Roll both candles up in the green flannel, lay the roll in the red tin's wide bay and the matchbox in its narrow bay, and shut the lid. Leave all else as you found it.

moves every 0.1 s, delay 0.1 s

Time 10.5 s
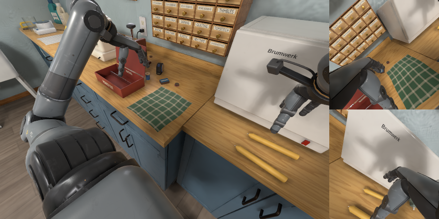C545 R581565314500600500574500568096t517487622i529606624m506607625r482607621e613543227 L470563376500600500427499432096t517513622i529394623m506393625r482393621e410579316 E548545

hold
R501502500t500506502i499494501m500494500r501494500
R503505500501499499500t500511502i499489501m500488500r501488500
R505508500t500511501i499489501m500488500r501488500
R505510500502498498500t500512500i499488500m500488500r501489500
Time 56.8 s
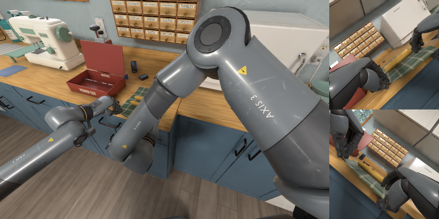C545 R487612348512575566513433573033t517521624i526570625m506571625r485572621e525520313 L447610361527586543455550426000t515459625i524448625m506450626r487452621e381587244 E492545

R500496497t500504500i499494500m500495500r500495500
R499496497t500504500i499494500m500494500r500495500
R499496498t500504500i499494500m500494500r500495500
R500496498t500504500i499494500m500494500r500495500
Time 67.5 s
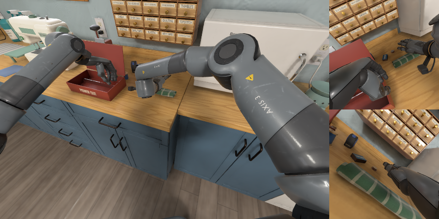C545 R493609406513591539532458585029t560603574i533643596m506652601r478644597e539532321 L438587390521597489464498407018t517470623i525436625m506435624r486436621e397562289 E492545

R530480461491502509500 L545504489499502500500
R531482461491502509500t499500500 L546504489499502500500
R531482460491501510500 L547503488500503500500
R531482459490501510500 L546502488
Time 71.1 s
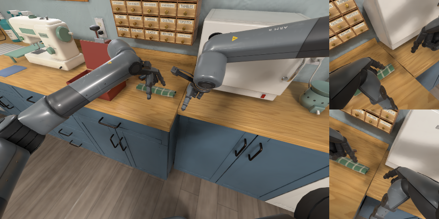C545 R526588359478597507544503590071t518488622i529605624m506544576r487540567e600510293 L491591377519597487456497410071t517513622i529395624m506456575r487460567e411567298 E492545

B506500502
B519500506
B533500511
B545501515
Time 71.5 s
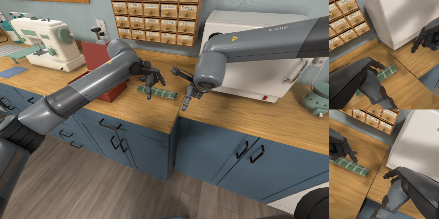C545 R526587360478597508544503590071t517487622i529605624m506544575r487540567e600510293 L491590378519597488456497410071t517513622i529395624m506456575r487460567e411567298 E492545

B553501517
R499501502 B556501517
B554501515
B546501514
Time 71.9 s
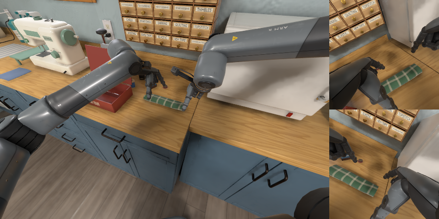C545 R526588359478597507544503590071t517487622i529605624m506544575r487540567e601510289 L491591377519597487456497410071t517513622i529395624m506456575r487460567e412567295 E492545

B535500510
B521500505
hold
hold
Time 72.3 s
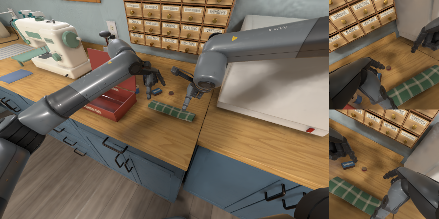C545 R526589359478597507544504590071t517487622i529605624m506544575r487540567e600510291 L491591377519597486456496410071t517513622i529395624m506456575r487460567e411567296 E492545

hold
hold
hold
hold
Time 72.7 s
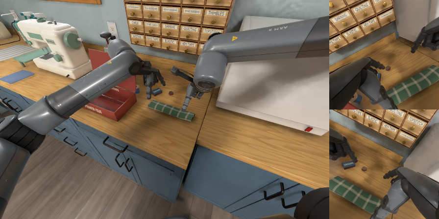C545 R526588359478597507544503590071t517487622i529605624m506544575r487540567e600510293 L491591377519597487456497410071t517513622i529395624m506456575r487460567e411567298 E492545

hold
hold
R498505498t500504501i499491501 L502504496t500496501i499504501
R495511498t500510502i499486502 L504510494t500490502i499510501
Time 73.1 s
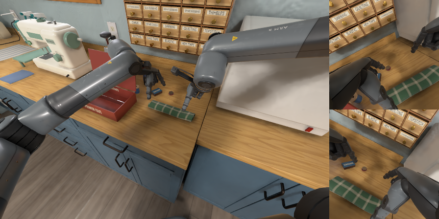C545 R526588359478597507544503590071t517487622i529605624m506544575r487540567e600510293 L491591377519597487456497410071t517513622i529395624m506456575r487460567e410567298 E492545

R493517497t500511502i499486501 L506516491t500489502i499511501
R492521496t500509501i500495500 L507519489i499512500
R493522496t500504500i500497500 L508521488t500496500i499505500
R494522496t500503500i500498500 L508522489t500497500i500504500
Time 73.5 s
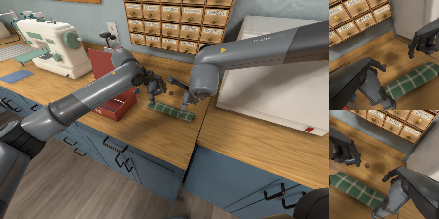C545 R523597358478597507544503590052t517500624i528591625m506544575r487540567e596511298 L494599372519597487456497410052t517501624i528409625m506456575r487460567e410572296 E492545

R496519498t500503500 L505520494
R498517499t500503500 L502518497t500497500
R500515500t500501500i500498500 L500516499t500501500
R500514499t500506500i500493500m500500498r500500498 L499514500t500496500i500505500m500500499r500500499
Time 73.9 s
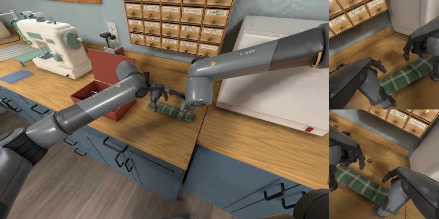C545 R522604357478597507544503590048t517502624i527589625m506544575r487540567e593512301 L496606370519597487455497411049t517499624i527411625m506456575r487460567e410575294 E492545

R500512500t499499500i500501500m500500499r500500499e495501505 L500513500t500499500i500501500m500500499
R500511500t500505500i500495500 L500511500t500498500i500503500
R500506500t500499500i501504500m500500501r500500501 L500506500t500499500i500498500m500500501
Li500498500m500500501r500500501
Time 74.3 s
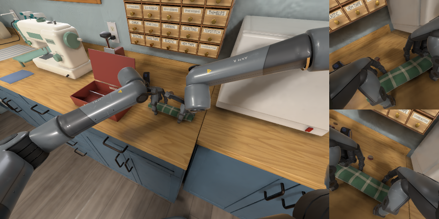C545 R522609357478597508544502590044t517505624i527586625m506544574r487540566e591514304 L495611370519597487455497411046t517497624i527413625m506456574r487460566e410578294 E492545

Ri501503500 L500503500i500498500
Ri500503500 Li500498500
Ri500499500 Li500502500
R501502500t499505500i499493500 L500501501t500494500i499508500
R501500500t500509500i499489500 L500500501t500490500i499512500
R500500500i499489500 L500500500i499512500
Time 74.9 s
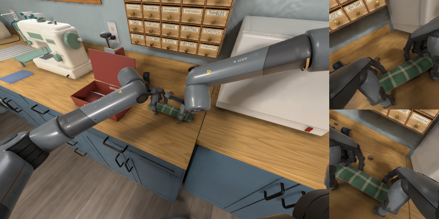C545 R522609357478597508544502590044t517505624i527587625m506544575r487540567e591514304 L495611370519597487455497411045t517496624i527413625m506456575r487460567e410578294 E492545

Rt500508500i499489500 Lt500491500i499511500
Rt500507500i500495500 Lt500492500i500505500
Rt500507500i500494500 Lt500492500i500505500
Rt500507500 Lt500492500
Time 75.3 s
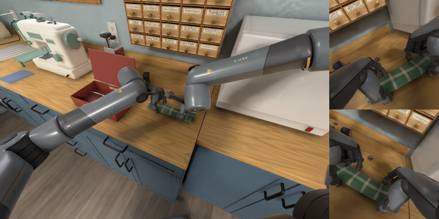C545 R522608357478597508544503590029t517514624i526575625m506544575r487540567e591514304 L495610370519597487455497411029t517486624i526426625m506456575r487460567e410578294 E492545

Rt500500499i499492499m500500499r500500499 Lt500499499i499507499m500500499r500500499
Rt500504499i499489498m500500497r500500497 Lt500496499i499510498m500500497r500500497
Ri499488498
Rm500500497r500500497 Lm500500497r500500497
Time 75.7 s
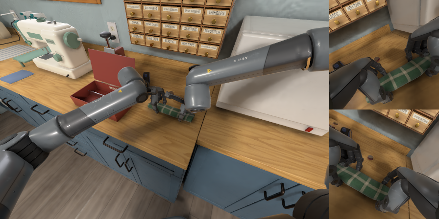C545 R522608357478597508544503590028t517514624i526574625m506544574r487540566e591514304 L495611370519597487455497411028t517486624i526427625m506456574r487460566e410578293 E492545

Rm500500497r500500497 Lm500500497r500500497
Rm500500497r500500497 Lm500500497r500500497
Rm500500497r500500497 Lm500500497r500500497
Rm500500497r500501498 Lm500500497r500500497
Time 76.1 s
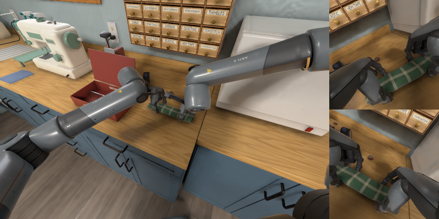C545 R522608357478597508544503590028t517514624i526572625m506544570r487540562e591514304 L495611370519597487456497410028t517487624i526428625m506456570r487460562e410578293 E492545

Rm500500497r500501498 Lm500500497r500499498
hold
R500499500r500501499 L500499500r500499499
R500491500 L500491500
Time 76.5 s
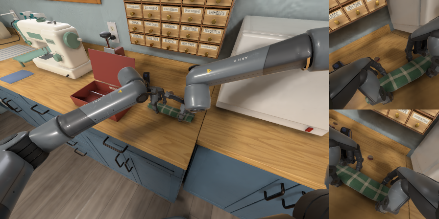C545 R522608357478597507544503590028t517514624i526572625m506544566r487541559e591514304 L495611370519597487456497410028t517487624i526428625m506456567r487459559e410578293 E492545

R500481500 L500480500
R500469499 L500468499
R500461499 L499460499
R496455499 L495455498
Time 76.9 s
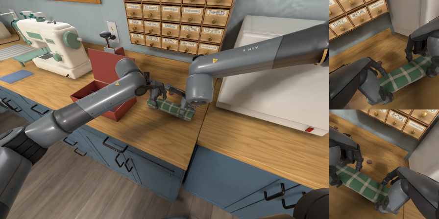C545 R522599357478597507544503590028t517513624i526572625m506544566r487542559e594512300 L495601370519597487456497410029t517487624i526428625m506456567r487458559e410575295 E492545

R489454498e500486488 L488454497e492477503
R473466495e484484501 L473466494
R457481492e469485513 L457481491
R448493491e459488520 L448493489
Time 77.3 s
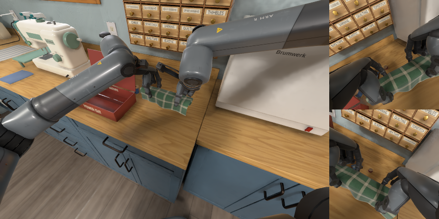C545 R513583355478597507544503590028t517513624i526571625m506544566r487542559e592506297 L487585368519597487456497410029t517487624i526428625m506456567r487458559e405567295 E492545

R446499491500499500500e455491520 L446499490500500500500
R446501493e452494519 L447501492
R447500496 L448501495
R448500503501499501500 L448500502499500500500
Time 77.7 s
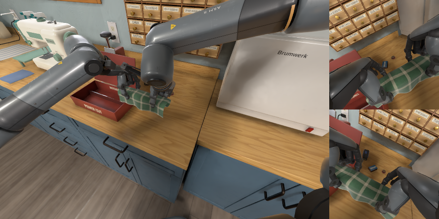C545 R491582352478597507543503590028t516513624i526571625m506544566r487542559e573502305 L464584364519597488456497410029t517487624i526428625m506456567r487458559e392566283 E492545

R448500510 L448500509
R449499516 L449499515
R449499518 L450499518500500500500
R450498519 L450499519
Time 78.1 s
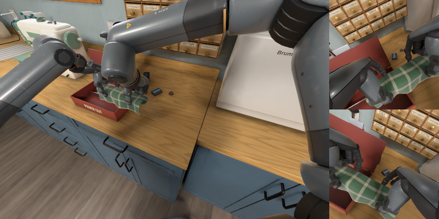C545 R468582356478597507543503590028t516513624i526571625m506544566r487542559e553505311 L441584369520597487457497410029t517487624i526428625m506456567r487458559e386565276 E492545

R450498519 L450498518
R450498519 L451497518
R454499518501499501500 L454498517
R464498515 L464499514
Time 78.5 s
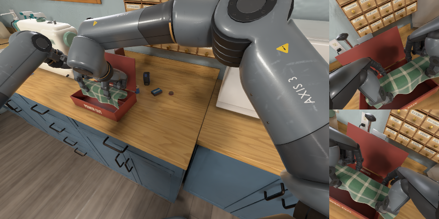C545 R446582364478597506542504590028t516513624i526571625m506544566r487542559e532513313 L419583377520597487457497410029t516488624i526429625m506456567r487458559e387563277 E492545

R474498511 L475498510
R487498506 L488498505
L497499501
R501499500
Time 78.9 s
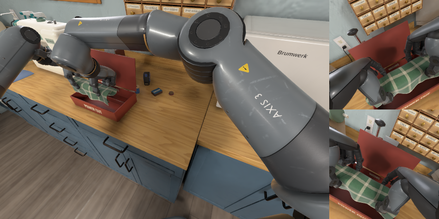C545 R436581368478597506542504591028t516513624i526571625m506544566r487542559e520520310 L410583380520597487457497410029t517488624i526429625m506456567r487458559e389561280 E492545

L501499499500499500500
hold
hold
R500512500 L501513501
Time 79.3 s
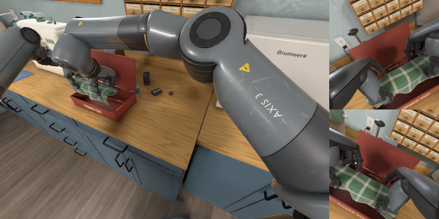C545 R436581368477597507542503591028t516513624i526571625m506544566r487542559e520520311 L410583380520597487458497409029t516488624i526429625m506456567r487458559e388561280 E492545

R501525501 L502526502e499507497
R501534501 L502534502
R500534501 L500534502
R500529499 L500530500
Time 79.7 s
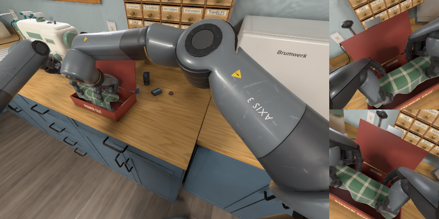C545 R437592368477597507542503591028t516513624i526571625m506544566r487542559e519524312 L410594381520597487458497409029t516488624i526429625m506456567r487458559e388563279 E492545

R499522498499500500500 L500522499499500501500
R500516497497500501500 L500516497497500502500
R500513496495500503500 L499513497495500503500
R500512498492499504500 L500512499492500504500
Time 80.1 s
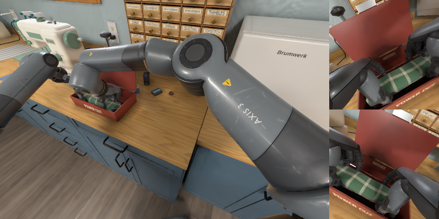C545 R436602368476597504542507590028t516513624i526571625m506544566r487542559e518529313 L410604380518597484458493410028t516487624i526429625m506456567r487458559e389568279 E492545

R500510500490499505500 L500511500490500504500
R501506501493500503500 L501506501493500503500
hold
R500500499
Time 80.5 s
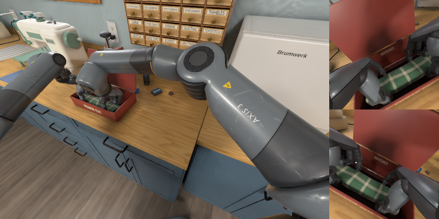C545 R436605367471596493541519589028t516513624i526571625m506544566r487542559e520534315 L409607380514595474459481411029t516488624i526429625m506456567r487458559e392566283 E492545

hold
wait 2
Ri500494499m500500501 Li500505499r500500501
Rt500504500i500500499m500500504r500499503 L500499499t501496500i500499500m500500503r500501503
Rt500501500i500507500m500499507r500498507 Lt501499500i501493500m500500506r500501506
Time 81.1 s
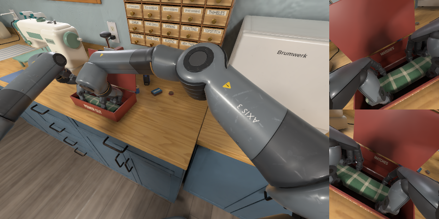C545 R436605367472596493541518589028t517513624i526571625m506544566r487542559e520534315 L409607380513596474459481411029t516488624i526429625m506456567r487458559e392566283 E492545

Rt500499500i501509500m500500507 Lt501500500i501491500m500501507r500501507
R500499500i501509500m500500505r500499505 Li501491500m500500506
Ri501509500 Li501491500
Ri501509500 Lt500503500i501491500
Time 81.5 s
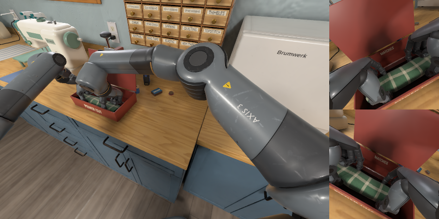C545 R436605367471596493541519589027t517515624i526575625m506544574r487540566e520534315 L409607380513596473458481411027t517485624i526425625m506457574r487460566e392566283 E492545

Rt501495500i501510500 Lt500504500i501490500
Ri501510500 Lt500505500i501490500
Rt501493499i501510499 Lt500506500i501489500
Rt500492499i501511499 L500500500t500508500i501489500
Rt500491499 Li501488500
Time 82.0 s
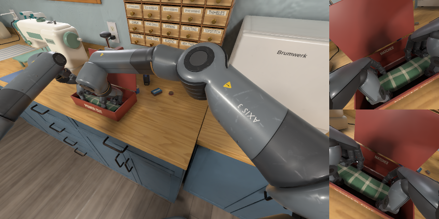C545 R436605367471596493541519589027t517517624i526577625m506544575r487540566e520534315 L409607380513595473458481411027t517483624i526423625m506456575r487460567e392566284 E492545

Rt500489500i501512500 Lt500509500
Rt500488500i501513500 Lt500510499i501488499
Rt500487500 Lt501511499i501488499
Rt500486500i501514500 Lt501512499i501487499
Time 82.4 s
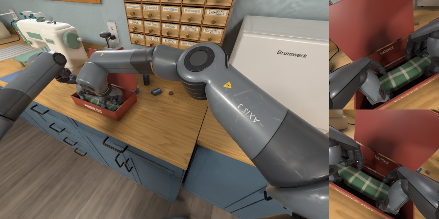C545 R436605367471596493541519589026t517518623i526577625m506544575r487540566e520534315 L409607380513595473458481411027t517483624i526422625m506456575r487460567e393566284 E492545

Rt500485499 Lt500514499
Rt500484499i501514499 Lt500515499i501486499
Ri501515499 Lt500516499i501485499
Rt500482499 Lt500517499
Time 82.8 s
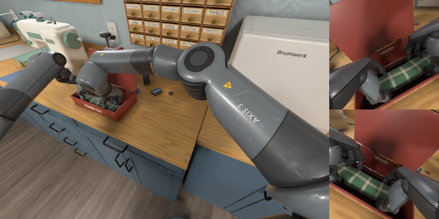C545 R436605367471596493541519589026t517518623i526577625m506544575r487540566e520534315 L409607380513595473458481411026t517482623i526423625m506456575r487460567e393566284 E492545

Rt500481499i502518499 Lt500518499i501483499
Lt501519499i502482499
Rt500480498i502519499 Lt500519499i502481499
Rt500479498i502520499 Lt500520499
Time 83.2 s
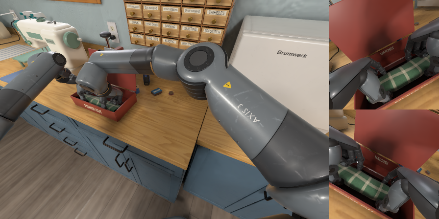C545 R436605367471596493541518589026t517517624i526576625m506544575r487540566e520534315 L409607380513595473458481411027t517484624i526424625m506456575r487460567e392566284 E492545

Ri502521498 Lt500520498i502480499
Rt500477497i502522498 Lt500520497i502479498
Rt500479498i501509500 Lt500521497i502478498
R500495500t500493500i500496499m500500499r500501499 L501495500t500520498i501490500
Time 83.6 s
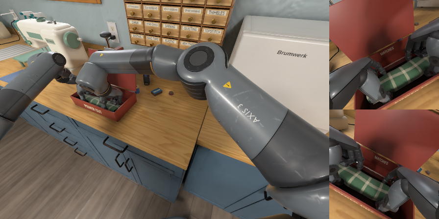C545 R436605367472596494541518590026t517517624i526575625m506544575r487540566e520534315 L409607380513596474458481411027t517484624i526425625m506456575r487460567e392566284 E492545

R501486501t500502500i499489498m500500497r500500497 L501487501t500507500i500503499m500500499r500500499
R502473502t500508499i499487497 L502475502t500498500i499510498m500500497r500500497
R504462501t500507499i499491498m500500497r500500497 L502466500t501487499i499517496
R511461495t499496500i501515502m500500503r500500503e514474499 L510463498502501501500i499514497m500500497r500500497
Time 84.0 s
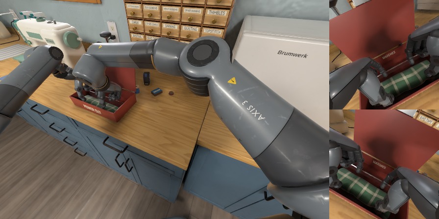C545 R436597368471596494541518589018t517519624i525563623m506544572r487540564e521531315 L410600380514596474458481411028t517488624i526430624m506456573r487460565e393564284 E492545

R525469486e530468502 L523469494504503503500t499503500i501486502m500500502r500500502
R538479479e543468503 L537478490506504505500t499508500r500500503
R545488475e548471501 L546489487507504506500
R548493473 L551497485508505506500
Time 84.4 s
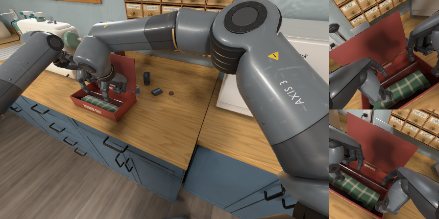C545 R448585361471596494541518589032t516513624i527580625m506544575r487540567e533518315 L421588378507598480455485412030t517486623i526423625m506456574r487460566e391561283 E492545

R549495473499499498500 L551500484508505506500t500501500
R549495474500498496500 L551500484508505506500
R548495476501497495500 L550499485508505506500
R549495476501497494500 L551499485508505505500e505502506
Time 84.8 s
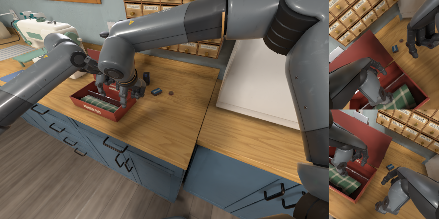C545 R472582349475597495539515591033t516512624i527580625m506544575r487540567e558507312 L446588371495600494449493414033t517488623i527420625m506456575r487460567e390564281 E492545

R550494476501497494500 L551499485508505506500
R550494477501497494500 L550501490509506506500
R549495477501497494500e541491479 L550503500510506506500
R550495477501496493500e541493476 L545506514510506507500
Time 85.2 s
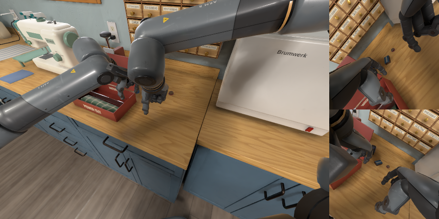C545 R491579340482598496537510593033t516512624i527580625m506544575r487540567e572503307 L465587368488599506443498418033t517488623i527420625m506456575r487460567e393565285 E492545

R549495477501496493500e543498474 L537509528509506507500
R549495477501497494500e544504471 L529512538509506506500
R550495477501497494500e545509467 L524513543509505506500
R549494478501497494500 L521513544509505506500
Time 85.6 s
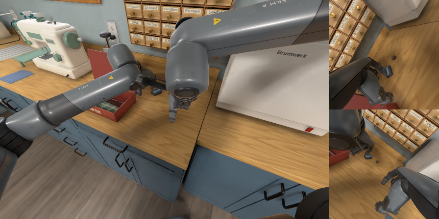C545 R515577329491600498532504595033t516512624i527580625m506544575r487540567e596504291 L481592383478595523435503424033t517488623i527420625m506456575r487460567e409566297 E492545

R547494478501497494500 L520512543509505506500
R540496481501497494500 L516510536508504505500
R529497487501498495500e524515470 L511507525506503503500
R520498491500499497500e514506473 L506506518504502501500
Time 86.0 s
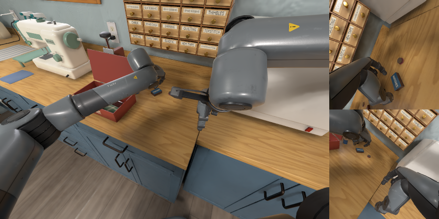C545 R531575321498600500528500596033t516512624i527580625m506544575r487540567e609511279 L488596397472590533431505428033t517488623i527420625m506456575r487460567e419566302 E492545

R509498495500499498500e506500484 L501503510502501500500
R502499498
hold
hold
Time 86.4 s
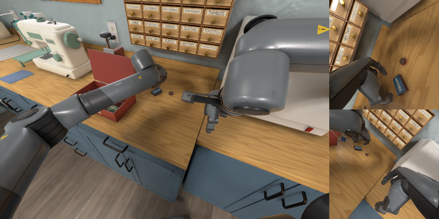C545 R535575320500600501527500596033t516512624i527580625m506544575r487540567e614512271 L490597401472589536430507429033t517488623i527420625m506456575r487460567e423566304 E492545

hold
hold
L500505500t500505500i500495500
L499511500t500509500i501491500
L499517501
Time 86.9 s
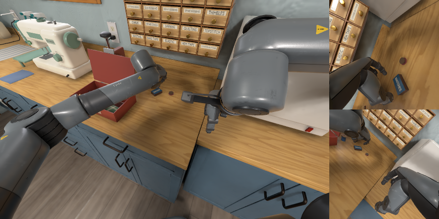C545 R535575320500600500527500596033t516512624i527580625m506544575r487540567e614512271 L489598401472589536430507429034t517488623i527419625m506456575r487460567e423566304 E492545

L500519501
L500519500
L500516500
L500512500
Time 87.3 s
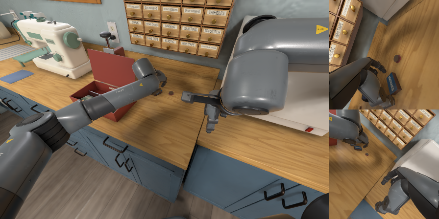C545 R535575320500600500527500596033t516512624i527580625m506544575r487540567e614512271 L489606401472589536430506429046t516496623i527411625m506456575r487460567e423570303 E492545

L500510500
hold
hold
L500501500
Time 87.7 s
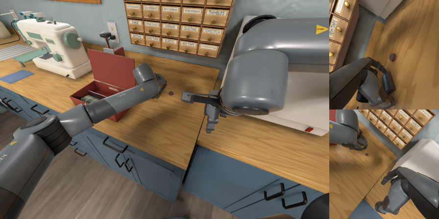C545 R535575320500600500527500596033t516512624i527580625m506544575r487540567e614512271 L489610401472589536430507429047t516497623i527411625m506456575r487460567e424572302 E492545

hold
Lt501496501i500502500
L499499500t501494501i500504500
Lt501494500
Lt501497500i500504500
Lt500498500i499504500
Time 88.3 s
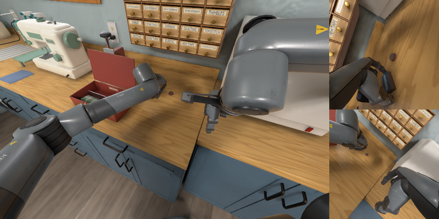C545 R535575320500600500527500596033t516512624i527580625m506544575r487540567e614512271 L489610401472589536430506429040t517492624i527415625m506456575r487460567e424572302 E492545

Lt500498500i499504500
Li499504500
Lt500498500i499505500
Lt500497500i499505500
Li499505500
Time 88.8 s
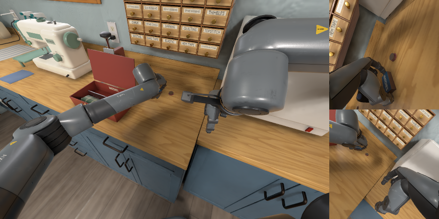C545 R535575320500600500527500596033t516512624i527580625m506544575r487540567e614512271 L489610401472589536430507429035t517490624i527420625m506456575r487460567e424572302 E492545

Lt500497500i499506500
Lt501499500i500503500
Lt501495500i500506499m500500498r500500498
Lt501490499i499509498m500500497r500500497
Li499509498
L500498500t500487499i499511498m500500497r500500497
